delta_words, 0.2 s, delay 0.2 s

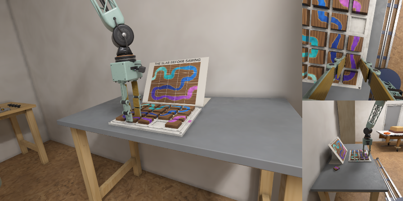R -109 233 680, 0 100 0, -50 0 -86, 55. Base. Camera 1102, -3 25 97, 99 11 0

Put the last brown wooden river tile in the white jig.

R left 20 up 33 away 32 ccw 5 open 11 B500500500
